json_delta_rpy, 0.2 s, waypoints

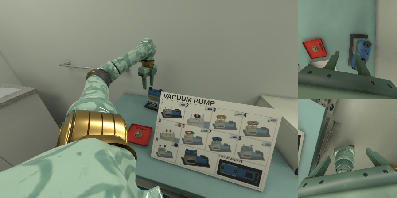R 448 -157 1022, 0 0 -100, 0 -100 0, 110. L 352 647 1050, 1 1 -100, 89 45 2, 50. Base. Head 67 33. Camera 117 82 1352, 33 77 -55, 92 -39 0

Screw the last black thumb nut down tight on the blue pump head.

{"right": {"position": {"x": 0.6, "y": -0.2, "z": -0.2}}, "left": {"position": {"x": -20.9, "y": -31.2, "z": 10.0}, "rotation": {"roll": -0.3, "pitch": 0.7, "yaw": -0.3}}}
